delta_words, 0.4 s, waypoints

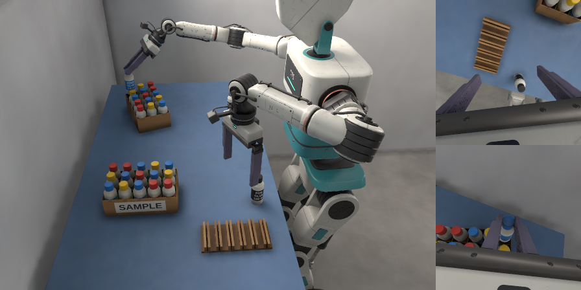R -391 722 1523, -71 67 -24, -33 0 95, 26. L 65 706 842, 0 100 0, -50 0 86, 128. Base. Camera 919, 0 60 80, 100 0 0

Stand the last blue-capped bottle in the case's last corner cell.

R down 31 close 26 L left 1 away 1 B500500500
